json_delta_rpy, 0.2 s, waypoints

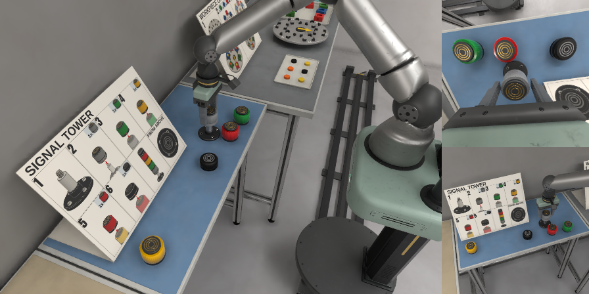R 600 58 85, 0 0 -100, 4 100 0, 65. Camera 282 805 736, 25 -67 -70, -93 -36 1

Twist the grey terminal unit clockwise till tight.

{"arm": {"position": {"x": -0.2, "y": 0.3, "z": -0.2}, "rotation": {"roll": -0.1, "pitch": 0.0, "yaw": 9.2}, "grip": 0.45}}
